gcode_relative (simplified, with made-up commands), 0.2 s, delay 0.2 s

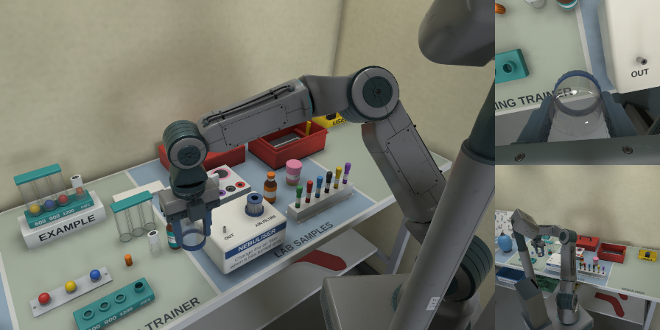R 151 524 154, 0 1 -100, 43 -90 -1, 52. Camera -427 446 736, 82 -5 -57, -5 -100 1

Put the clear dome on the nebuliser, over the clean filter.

G91 G1 X31.1 Y-33.8 Z3.6 A0.2 B0.0 C-1.5 S41.8
